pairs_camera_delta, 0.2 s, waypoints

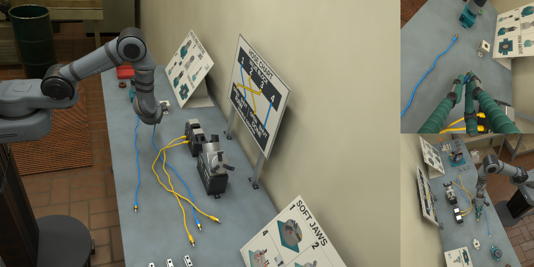R -204 -63 1500, 0 15 99, 14 -98 14, 16. Base. Camera 1025, 11 -77 -63

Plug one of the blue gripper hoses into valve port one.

position x=+30 y=+13 z=-7 rotation rx=-2.2 ry=+18.8 rz=+15.7 grip=-15 | base forward=+0 left=+0 turn_left=+0.0
